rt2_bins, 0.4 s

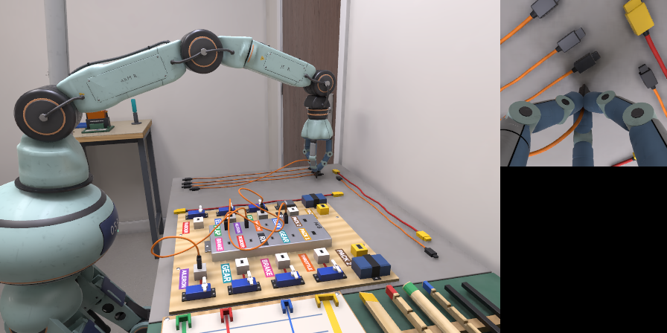R 655 93 41, -1 -1 -100, 43 -90 0, 1, tips 0 -9 147, 7 4 147, -8 4 147. Base. Camera 302 -831 367, 15 94 -31, 98 -17 -4

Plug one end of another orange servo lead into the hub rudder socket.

0 128 127 126 121 136 128 255 128 129 127 133 131 129 129 129 128 128 128 128
